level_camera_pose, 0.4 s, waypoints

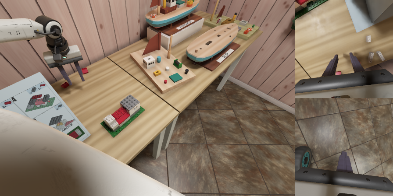R 385 972 -252, 32 94 6, 85 -26 -45, 0. L -348 479 485, -6 100 4, -87 -4 -49, 48. Base. Head 25 52. Camera 1305, 0 79 62, 100 0 0
R596743187532594506585474455000 L413620371494600504413496451048 B500500500 E500500

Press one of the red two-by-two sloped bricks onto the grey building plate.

L387628383491599505446500416048
